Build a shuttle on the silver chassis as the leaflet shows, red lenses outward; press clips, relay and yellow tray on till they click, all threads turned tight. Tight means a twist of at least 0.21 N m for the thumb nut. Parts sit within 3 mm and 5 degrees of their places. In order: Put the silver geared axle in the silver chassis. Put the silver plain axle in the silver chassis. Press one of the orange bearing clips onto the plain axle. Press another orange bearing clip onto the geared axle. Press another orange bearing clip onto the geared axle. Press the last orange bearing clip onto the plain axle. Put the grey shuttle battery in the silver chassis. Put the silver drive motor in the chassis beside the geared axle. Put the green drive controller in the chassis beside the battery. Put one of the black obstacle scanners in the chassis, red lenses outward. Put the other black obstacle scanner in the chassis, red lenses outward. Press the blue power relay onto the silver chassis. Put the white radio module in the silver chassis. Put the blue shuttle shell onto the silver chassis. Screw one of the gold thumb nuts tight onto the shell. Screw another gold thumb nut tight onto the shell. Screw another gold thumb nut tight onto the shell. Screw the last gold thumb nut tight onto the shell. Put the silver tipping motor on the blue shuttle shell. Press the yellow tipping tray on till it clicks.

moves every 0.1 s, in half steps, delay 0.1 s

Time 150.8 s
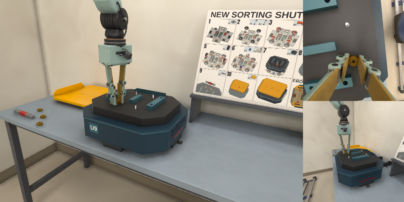C520 R462579471500600500424500435027e431404402

R500494500500584500500
R500494500500582500500
R500494500500582500500
R500494500500582500500
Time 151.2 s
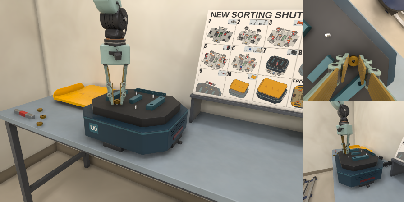C520 R462579471500600500400500492027e431404402

R500494500500582500500
R500494500500582500500
R500494500500584500500
R500494500500584500500
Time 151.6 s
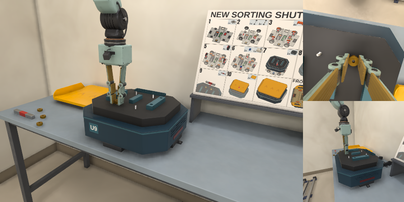C520 R462579471500600500414500550027e431404402

R500494500500584500500
R500494500500582500500
R500494500500582500500
R500494500500582500500
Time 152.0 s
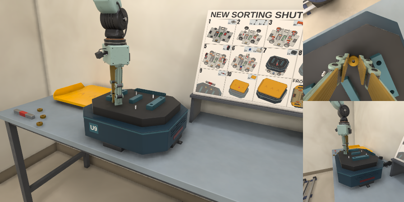C520 R462579471500600500459500591027e431404402

R500494500500582500500
R500494500500584500500
R500494500500584500500
R500494500500582500500
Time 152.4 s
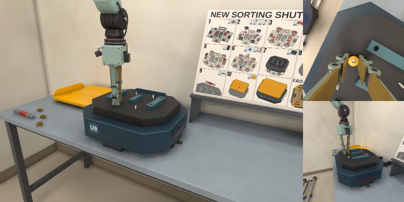C520 R462579471500600500519500598027e432404402

R500494500500582500500
R500494500500582500500
R500494500500582500500
R500494500500582500500
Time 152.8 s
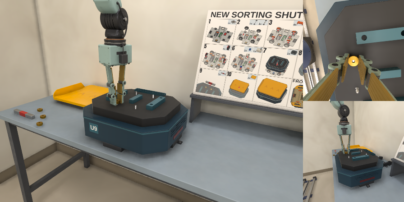C520 R462579471500600500572500569027e432404402

R500494500500584500500
R500494500500584500500
R500494500500584500500
R500494500500572500500
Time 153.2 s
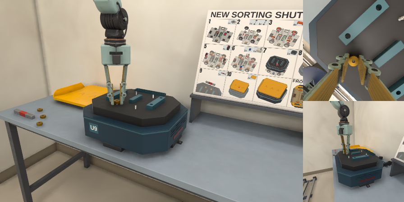C520 R462579471500600500599500514027e432404402

R500494500500542500500
hold
hold
R500494500500500500510
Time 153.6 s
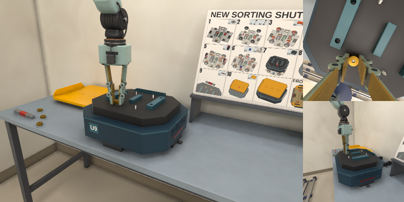C520 R462579471500600500598500480027e432404402

R500494500500500500509
hold
hold
R500502500500498500500
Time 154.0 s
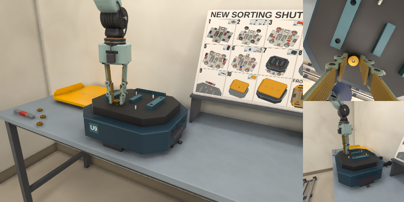C520 R462578471500600500598500480036e431403402

R498502499500476500500
R498500499500444500500
R500502500500424500500
R500500500500418500500
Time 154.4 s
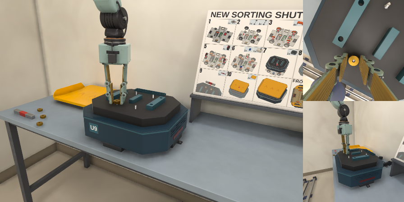C520 R462578471500600500600500499036e431404402

R500500500500418500500
R500500500500418500500
R500500500500418500500
R500500500500420500500
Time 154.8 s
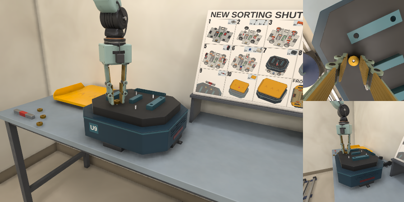C520 R462578471500600500582500557036e431404402

R500500500500420500500
R500500500500420500500
R500500500500418500500
R500500500500418500500
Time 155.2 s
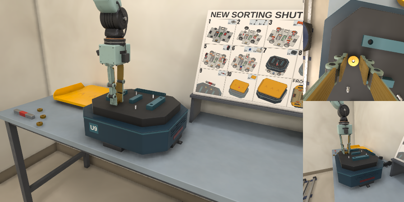C520 R462579472500600500536500593036e431404402

R500500500500420500500
R500500500500420500500
R500498500500420500500
R500500500500420500500
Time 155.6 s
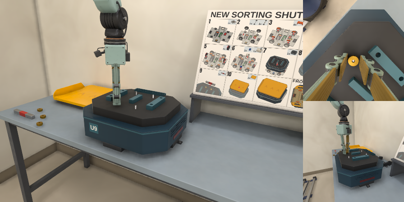C520 R462578471500600500476500597036e431404402

R500500500500418500500
R500500500500418500500
R500500500500420500500
R500500500500420500500
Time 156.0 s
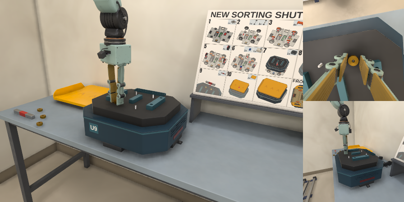C520 R462578471500600500425500566036e431404402

R500500500500418500500
R500500500500420500500
R500500500500420500500
R500500500500420500500
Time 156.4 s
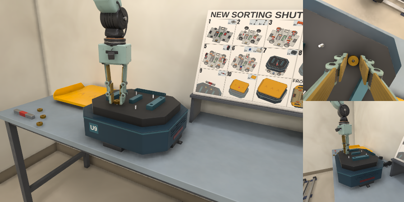C520 R462578471500600500401500512036e431404402

R500500500500420500500
R500500500500420500500
R500500500500418500500
R500500500500418500500
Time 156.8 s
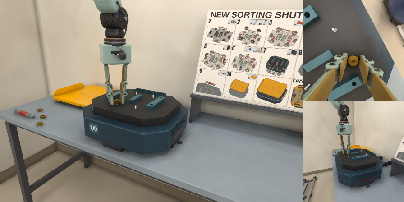C520 R462578471500600500411500454036e431404402

R500500500500420500500
R500500500500420500500
R500500500500418500500
R500500500500418500500
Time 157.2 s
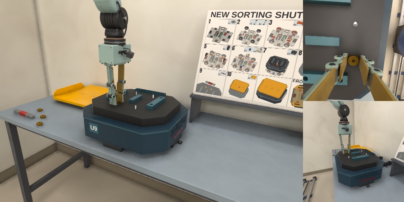C520 R462578471500600500453500412036e431404402

R500500500500420500500
R500500500502420501500
R500500500502420501500
R502500501500420500500
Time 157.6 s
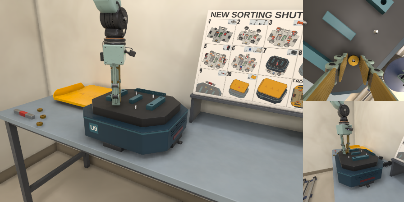C520 R461579471500600500512500401036e431404402

R500500500500432500477
R500500500500462500500
hold
hold
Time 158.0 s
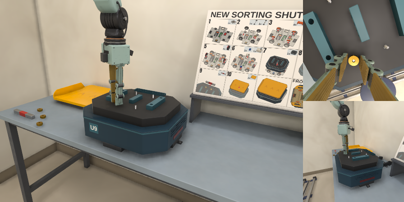C520 R462578471500600500555500417033e431404402

hold
R500500500500500500500
R500500500500512500500
R500500500500544500500
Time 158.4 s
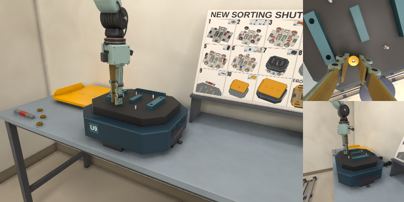C520 R462578471500600500555500417028e431404402

R500500500500570500500
R500500500500580500500
R500500500500582500500
R500500500500582500500
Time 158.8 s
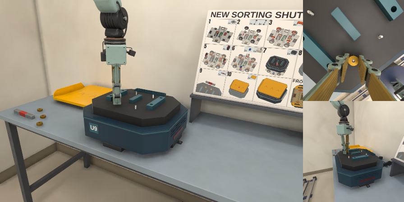C520 R462578471500600500515500401028e431404402

R500500500500580500500
R500500500500580500500
R500500500500582500500
R500500500500582500500
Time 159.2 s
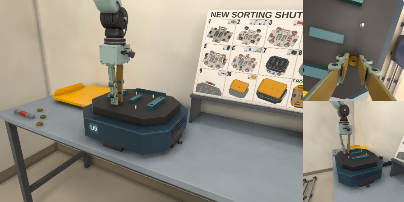C520 R462578471500600500457500410028e431404402

R500500500500582500500
R500500500500582500500
R500500500500580500500
R500500500500580500500
